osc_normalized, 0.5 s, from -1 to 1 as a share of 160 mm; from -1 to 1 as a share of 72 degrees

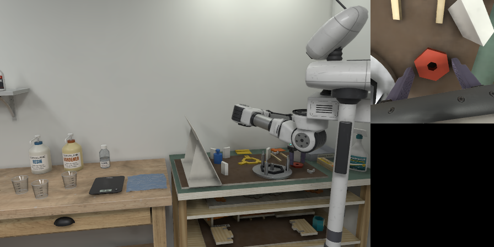R 341 -411 863, 0 1 -100, -57 -82 -1, 72. Base. Camera 89 1214 1416, 50 -84 -21, -86 -51 -3

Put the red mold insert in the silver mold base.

[0.001, 0.000, -0.059, 0.000, 0.000, 0.000, -0.05, 0.000, 0.000, 0.000]
